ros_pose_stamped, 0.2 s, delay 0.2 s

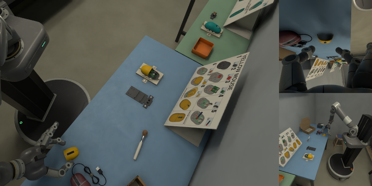R 405 -325 59, 45 46 -76, -68 73 5, 67, tips 0 -46 176, 30 124 157, 0 44 178, -30 124 157. Camera 660 -359 861, -2 44 -90, 97 22 9
pose: {position: {x: 0.4054, y: -0.3247, z: 0.0590}, orientation: {x: -0.335, y: 0.877, z: 0.145, w: 0.313}}
gripper: {position: 0.0671}
thumb: {thumb_x: 0.0000, thumb_y: -0.0461, thumb_z: 0.1756}
index: {index_x: 0.0303, index_y: 0.1242, index_z: 0.1568}
middle: {middle_x: 0.0000, middle_y: 0.0443, middle_z: 0.1776}
ring: {ring_x: -0.0303, ring_y: 0.1243, ring_z: 0.1572}

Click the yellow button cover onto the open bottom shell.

pose: {position: {x: 0.4055, y: -0.3244, z: 0.0554}, orientation: {x: -0.335, y: 0.877, z: 0.146, w: 0.313}}
gripper: {position: 0.0673}
thumb: {thumb_x: 0.0000, thumb_y: -0.0457, thumb_z: 0.1756}
index: {index_x: 0.0303, index_y: 0.1239, index_z: 0.1571}
middle: {middle_x: 0.0000, middle_y: 0.0446, middle_z: 0.1777}
ring: {ring_x: -0.0303, ring_y: 0.1240, ring_z: 0.1579}
